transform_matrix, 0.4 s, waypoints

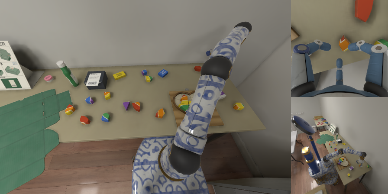R 542 -346 55, -1 0 -100, 56 -83 -1, 48, tips 0 -32 133, 28 16 132, -28 16 132. Base. Camera 13 146 536, 59 -4 -81, -6 -100 0
matrix: 0.827 0.562 -0.008 0.542 0.562 -0.827 0.003 -0.346 -0.005 -0.007 -1.000 0.055; gripper: 0.048; thumb: 0.000 -0.032 0.133; index: 0.028 0.016 0.132; middle: -0.028 0.016 0.132
base: 0.000 0.000 0.000

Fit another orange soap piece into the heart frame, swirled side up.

matrix: 0.827 0.562 0.002 0.553 0.562 -0.827 0.001 -0.356 0.002 0.000 -1.000 0.049
